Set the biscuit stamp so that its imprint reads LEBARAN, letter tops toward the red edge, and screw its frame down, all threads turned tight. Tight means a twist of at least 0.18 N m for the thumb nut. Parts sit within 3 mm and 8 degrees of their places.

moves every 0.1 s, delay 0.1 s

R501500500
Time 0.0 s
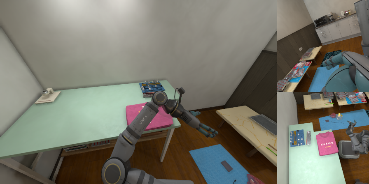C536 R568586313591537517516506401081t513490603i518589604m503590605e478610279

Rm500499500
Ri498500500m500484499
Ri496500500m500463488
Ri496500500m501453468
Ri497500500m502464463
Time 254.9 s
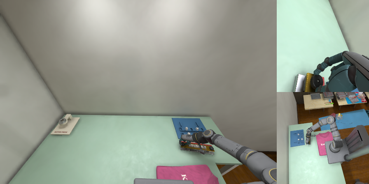C535 R584680346501600499421501561007t504525605i523552605m505538558e603588269

Rt511510496i493491496
Rt511511496
Rt510512496i495489496
hold
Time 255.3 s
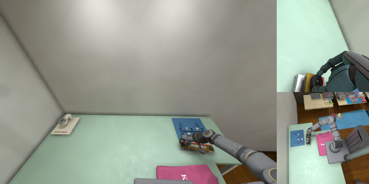C535 R584680346501600500421501561011t512523604i516555605m505538558e603588268

R500500500t503499500i496501500
Rt501496500i498504500
Rt501495500i499504500
Rt497497500i504503500
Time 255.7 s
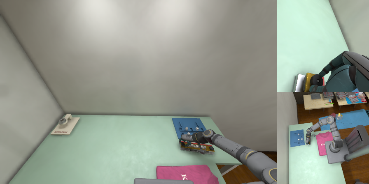C535 R584680346501600500421501561016t515520604i512559605m505538558e603588268

Rt490500500i510500500
Rt485504500i514496500
Rt486507500i513493500
Rt493508499i506492499
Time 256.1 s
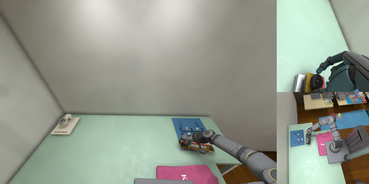C535 R584680346501600499421501561013t501522605i526557606m505538558e603588268

Rt502511499i498490498
Rt508513498i493488497
Rt511508499
hold
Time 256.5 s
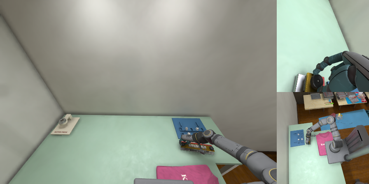C535 R584680346501600499421501561003t501529604i526550605m505538558e603588268

Rt510507499i494491497
Rt510508498i493491496
Rt511508497i493491496
Rt511509497i493491496
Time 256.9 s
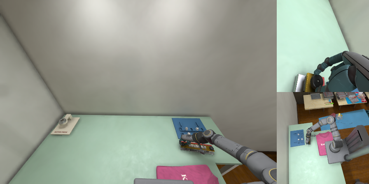C535 R584680346501600500421501561008t505525604i522553605m505538558e603588269

Rt511511496i493490496
Rt510512496
Ri496488496
Rt504500500i497500500
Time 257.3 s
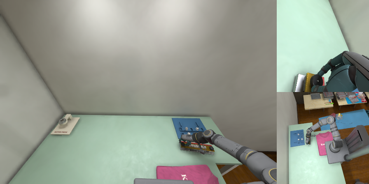C535 R584680346501600500421501561011t513523604i514556605m505538558e603589268

Rt502497500i498502500
Rt501495500i499504500
Rt499496500i501503500
Rt493498500i507501500
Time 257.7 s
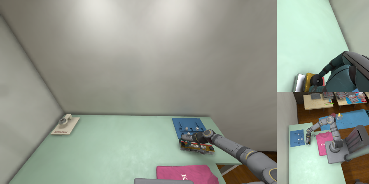C535 R584680346501600499421501561017t515519604i512559605m505538558e603588268

Rt487503500i513498500
Rt485507500i515494500
Rt490508499i509493499
Rt499510499i502491499
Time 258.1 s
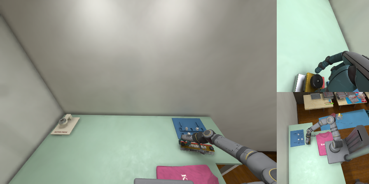C535 R584680346501600499421501561012t501522605i527556606m505538558e603588268

Rt506512499i495489498
Rt509512499i493488497
Rt510507499i494491497
Rt510507499i494492497
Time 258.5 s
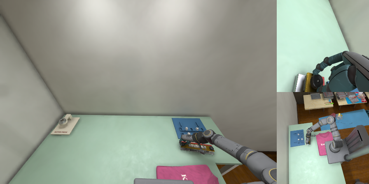C535 R584680346501600499421501561003t502528604i526550605m505538558e603588268

Rt510507498i493492496
Rt511508497i493492496
Rt511509497i493491496
Rt511510496i494490496
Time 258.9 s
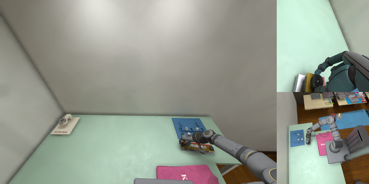C535 R584680346501600500421501561009t507524604i521554605m505538558e603588269

Rt510511496i494489496
Rt509512496i495488496
hold
Rt503499500i498501500
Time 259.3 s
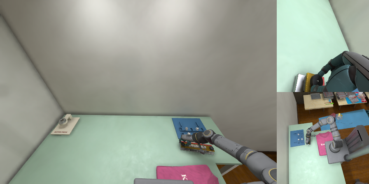C535 R584680346501600500421501561011t514523604i514555605m505538558e603589268

Rt501496500i499504500
Rt500495500i500504500
Rt495497500i504503500
Rt489501500i511499500
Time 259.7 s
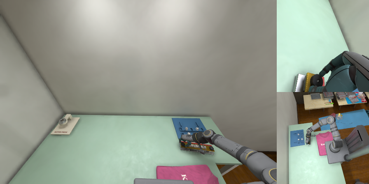C535 R584680346501600500421501561017t514519604i513560605m505538558e603588268

Rt485505500i515495500
Rt487507500i512494500
Rt495508499i505492499
Rt504511499i497490498
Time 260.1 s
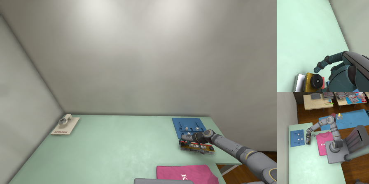C535 R584680346501600499421501561008t499525604i528554605m505538558e603588268

Rt509513499i493487497
Rt510508499
Rt510507499i494491497
Rt510507498
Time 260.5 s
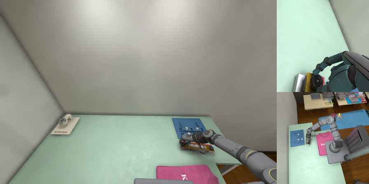C535 R584680346501600500421501561004t503527604i526550605m505538558e603588268

Rt510508498i493492496
Rt510509497i492492496
Rt511510497
Rt511511496i493490496
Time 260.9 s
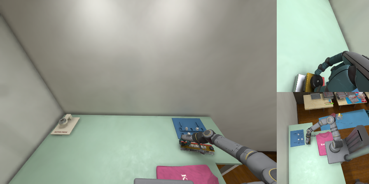C535 R584680346501600499421501561009t507524604i520554605m505538558e603588269

Rt510512496
Rt509512496i496488496
Rt503500500i496500500
Rt502497500i497503500
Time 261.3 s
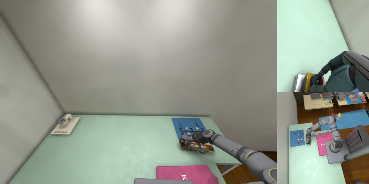C535 R584680346501600500421501561011t515523604i513556605m505538558e603589268

Rt501496500i499504500
Rt498497499i502503499
Rt492499500i509501500
Rt486503500i514497500
